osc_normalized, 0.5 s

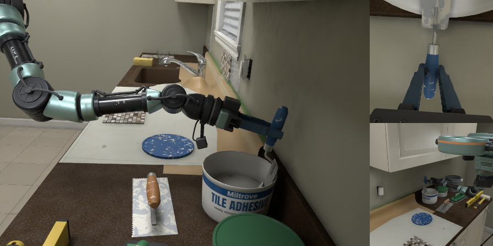R 747 -206 214, 97 -12 -22, 13 99 0, 24. Camera 513 -819 467, 4 93 -37, 100 -2 6

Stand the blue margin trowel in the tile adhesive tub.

[-0.009, -0.001, -0.028, 0.000, 0.000, 0.000, 0.99]
